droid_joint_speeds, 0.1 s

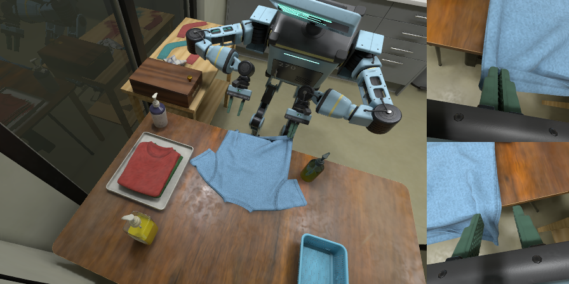R joints 118 56 -92 139 -137 81 -98, 487 -201 95, 64 5 -77, 9 -100 1, 42. L joints 115 28 -101 133 37 -98 110, 457 92 47, 64 4 -77, 8 -100 1, 3. Torso joints 310. Base. Camera 1192 -10 871, -53 -22 -82, -43 90 4

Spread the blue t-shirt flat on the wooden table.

[0.08, -0.08, 0.09, -0.23, 0.21, -0.04, -0.13, 0.62, 0.00, 0.00, 0.00, 0.00, 0.00, 0.00, 0.00, 1.00, 0.000, 0.000, 0.000, 0.00]
